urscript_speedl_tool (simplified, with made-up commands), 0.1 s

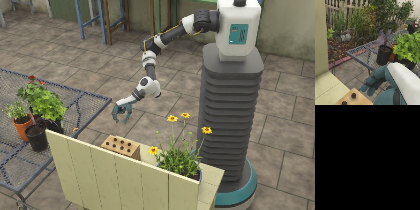R -202 1018 1251, -18 87 -46, -98 -17 6, 23, tips 16 28 124, 24 65 125, 7 66 125, -10 40 66, -21 39 60. Base. Camera 1269, -1 59 80, 100 2 0

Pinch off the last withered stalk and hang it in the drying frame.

halt
